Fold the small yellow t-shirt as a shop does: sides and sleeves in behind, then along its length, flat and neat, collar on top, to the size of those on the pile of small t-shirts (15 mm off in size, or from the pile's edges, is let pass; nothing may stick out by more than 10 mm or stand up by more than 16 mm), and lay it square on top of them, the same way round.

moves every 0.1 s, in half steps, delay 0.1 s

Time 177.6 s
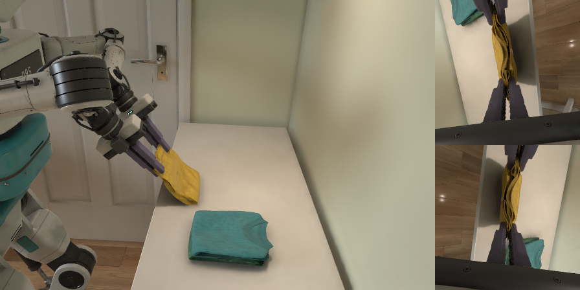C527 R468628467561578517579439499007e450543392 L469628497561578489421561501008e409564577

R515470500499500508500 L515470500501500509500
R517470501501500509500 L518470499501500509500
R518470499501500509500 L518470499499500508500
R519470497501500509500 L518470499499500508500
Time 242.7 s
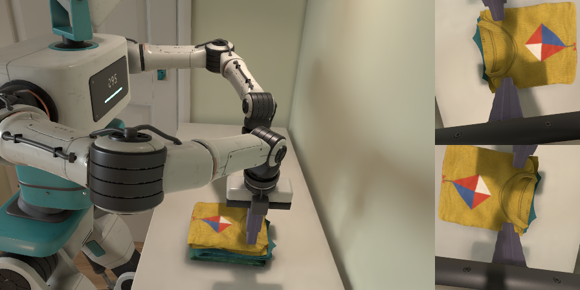C527 R528637410500598518600500499000e479553344 L529637442499600490400499501000e506559519

R500520500 L502518501e499504502
R500518500 L502516501
R502510501 L501510498
R502506501 L500508500
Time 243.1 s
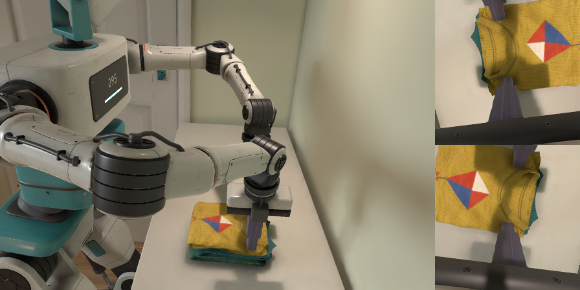C527 R528642410500598518600500499000e480555344 L529641442500599490400500501000e506560519

R500504500
R500504500
L500502500
hold
hold
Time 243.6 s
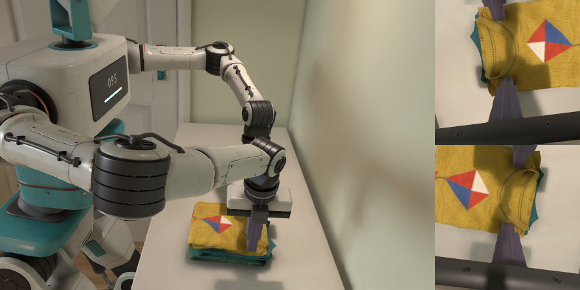C527 R528642410500598518600500499000e480556344 L529642442500599490400500501000e506560518

L502502501
R503502499
R504502500 L504502502
R506502502 L506502502
R506502502 L506502500
R506502502 L506502500
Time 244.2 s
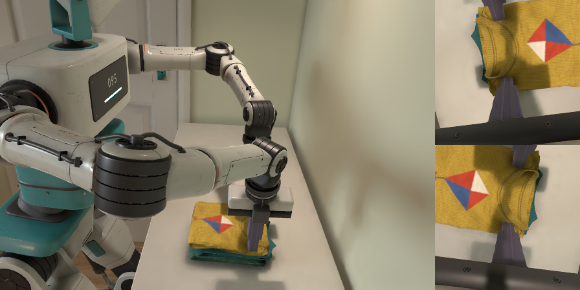C527 R529642410500598517600500499000e480556345 L530642442500599490400500501000e506560519

R506502500 L506502502
R506502500 L506502502
R506502502 L506502500
hold
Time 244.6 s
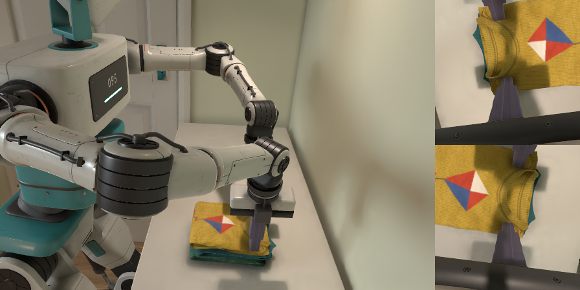C527 R530642410500598517600500499000e480556345 L531642442499599490400500501000e506560518

L502502501
R502502501
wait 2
L502502501
R503500499 L504502502
L506502500
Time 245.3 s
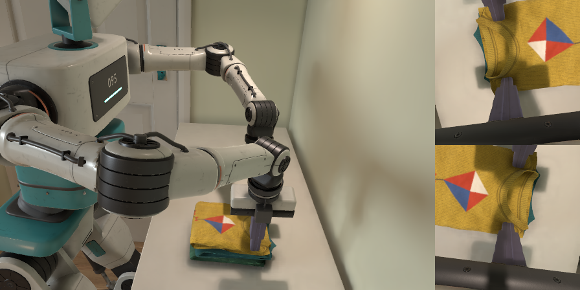C527 R530642411500598517600500499000e481556346 L531642442499599490400500501000e506561518

R504500500
R504500500 L504502500
R504500502 L504502500
R504500502 L506502500
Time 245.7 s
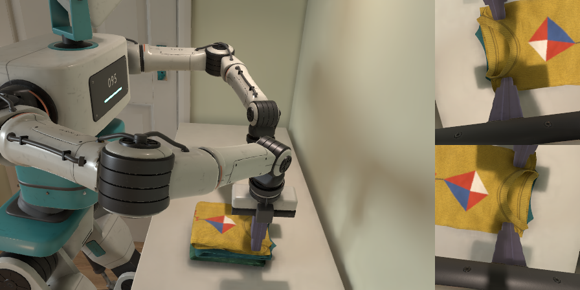C527 R531642410500598517600500499000e481556346 L532642443499599490400500501000e506561518

R504502500
R504502500 L504502500
R504500500
hold
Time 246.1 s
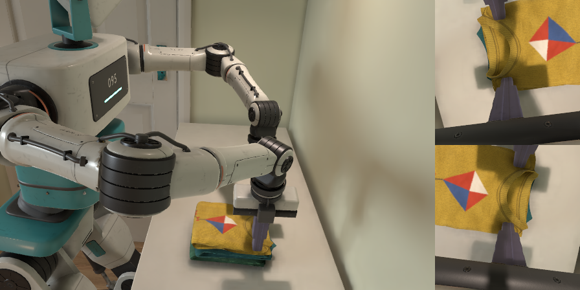C527 R532642410500598517600500499000e481556346 L533642443499599490400500501000e506561518

R502502501 L502502501
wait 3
R500500500
L502500501
R500496500 L502496501
R500492500 L500492500
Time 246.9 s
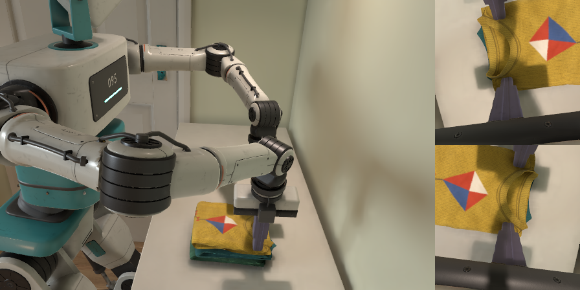C527 R532642410500598517600500499000e481556346 L533642443499599490400500501000e506561518

R500488500 L498488499
R500484500 L498484499
R500480500 L500478500
R500476500e499482502 L500474500
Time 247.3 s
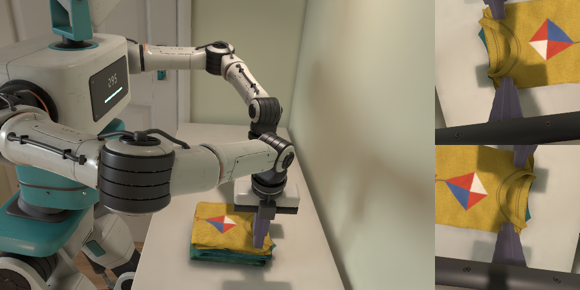C527 R532639410500598518600500499000e481555346 L533639443500599490400500501000e506560518

R497472501 L496472498
R495470502 L494470500
R494466500501500498526 L493466501499500497526
R489464500 L488464502e497472507
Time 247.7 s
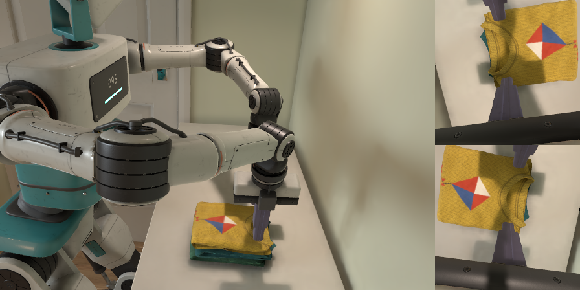C527 R531633411501598517600500499000e480551346 L533633443500599490400500501000e506557519

R485460500499500497540 L484462502501500498540
R480460501498500499539 L480460501501500498540
R478460500500500500540 L478460502501500498540
R477462499501500498525 L475460503501500498540
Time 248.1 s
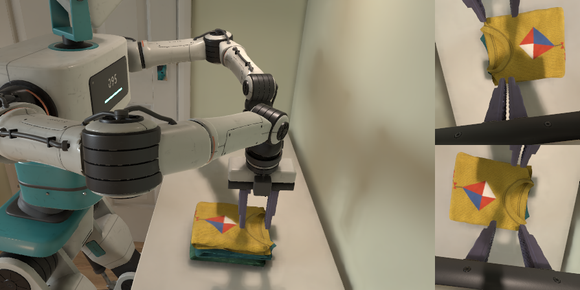C527 R528625411502598517600498499052e478547343 L529625443502599490400502501017e505551521

R474462500501500498530 L475462503500500500540
R474466500 L472468504500500500540
R476470501499500497531 L473470502501500498540
R473472502 L473472502501500498532
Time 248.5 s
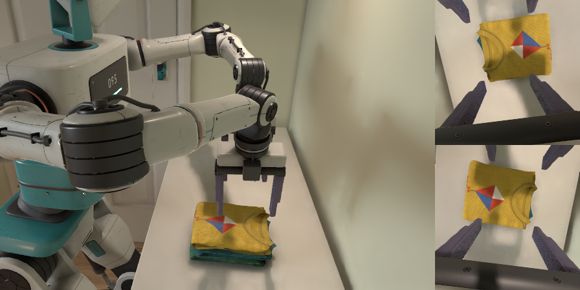C527 R523617411503598518600497499102e474543340 L524617444503599490400503501096e504547523

R473472502 L473474502499500497500
R473476502501500498500 L471476503
R471476501e483482489 L469476502501500498500
R468478500e481480488 L467476501
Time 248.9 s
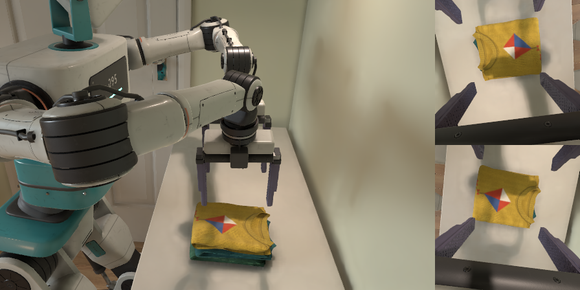C527 R517611411506598517600494499128e471540337 L518611444505599489400505501128e502544526

R465478501501500498500 L466478503501500498500
R464480503 L465480505
R464480503499500497500 L464480504e492480508
R467484501 L464484503501500498500e493480506
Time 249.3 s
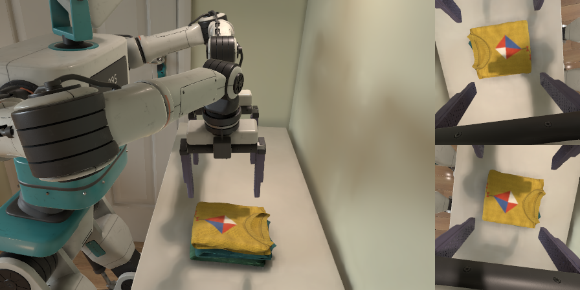C527 R509606411507598518600493499128e466536335 L510606445507599490400507501128e501540527

R469486502 L467486501e494484504
R471488501500500500500 L471490501
R476492501 L477492503500500500500
R485496500 L482494501
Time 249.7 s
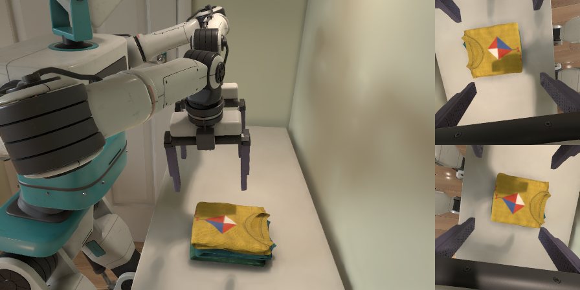C527 R502603412509598517600492499128e463534333 L503603445508599490400508501128e500536527

R491496501 L489496500
hold
hold
hold
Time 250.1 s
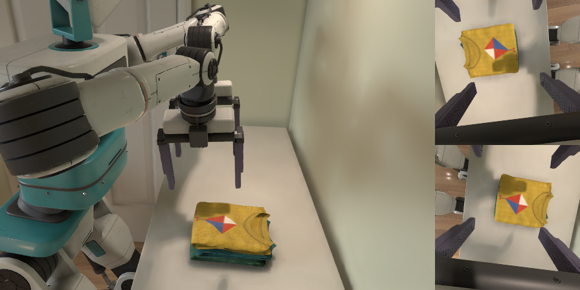C527 R500602412509598517600492498128e462534332 L500602446508599490400508501128e500536528

hold
hold
hold
hold
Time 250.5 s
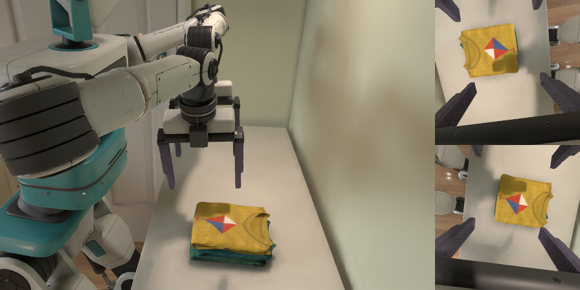C527 R500602412508598517600492499128e462534332 L500602446508599490400508501128e500536528

hold
hold
